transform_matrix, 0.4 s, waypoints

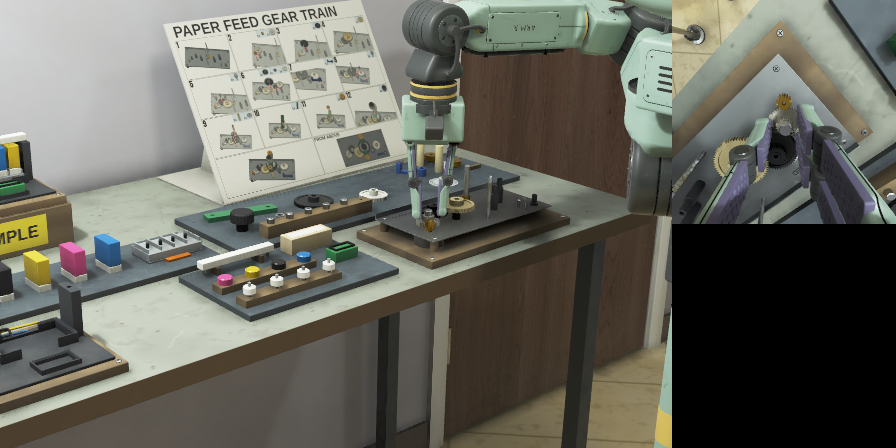R 549 96 66, 0 0 -100, 68 73 0, 22. Base. Camera -505 1156 570, 72 -61 -34, -64 -77 1
matrix: -0.729 0.685 -0.004 0.549 0.685 0.729 -0.001 0.096 0.002 -0.003 -1.000 0.066; gripper: 0.022
base: 0.000 0.000 0.000

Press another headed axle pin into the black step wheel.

matrix: -0.635 0.772 -0.003 0.583 0.772 0.635 0.000 0.102 0.002 -0.003 -1.000 0.089
